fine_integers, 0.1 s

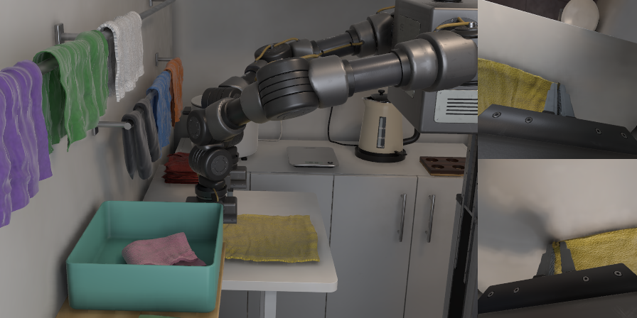R 557 -5 15, 0 5 -100, -100 0 0, 13. L 575 223 19, -2 0 -100, 100 0 -2, 4. Base. Camera 497 1540 645, 2 -95 -30, -100 -2 1
55743,-464,1517,-21954,21980,638,1259,57474,22270,1856,-22117,-22127,272,356,0,0,0

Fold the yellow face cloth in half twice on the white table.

55400,-472,1198,-21952,21988,628,659,57497,22284,1805,-22113,-22122,277,617,4,0,0
